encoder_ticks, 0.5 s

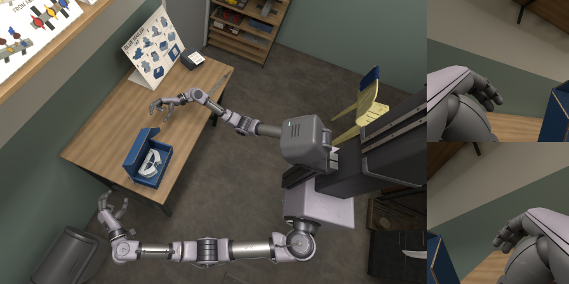R joints 45 17 72 76 -56 6, 740 -216 976, 24 90 -37, 92 -9 38, 60, tips 15 9 125, 24 84 126, 5 84 125, -11 40 66, -27 37 60. L joints 61 16 43 88 -64 -20, 767 215 974, 14 -91 -40, -89 7 -46, 59, tips 15 -10 124, 24 -84 125, 5 -84 125, -11 -40 67, -27 -38 59. Torso joints 316. Base. Camera 421 304 1940, 1 -43 -90, -97 -24 10
2559,2238,2872,2916,1416,2119,60,15,9,125,24,84,126,5,84,125,-11,40,66,-27,37,60,2739,2235,2538,3048,1321,1823,59,15,-10,124,24,-84,125,5,-84,125,-11,-40,67,-27,-38,59,316,0,0,2048

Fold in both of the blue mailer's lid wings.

2565,2213,2871,2833,1412,2404,60,15,9,125,24,85,125,5,84,125,-11,40,65,-27,37,60,2716,2219,2592,2973,1349,2112,60,15,-10,124,24,-84,125,5,-84,125,-11,-41,66,-27,-38,59,316,0,0,2048
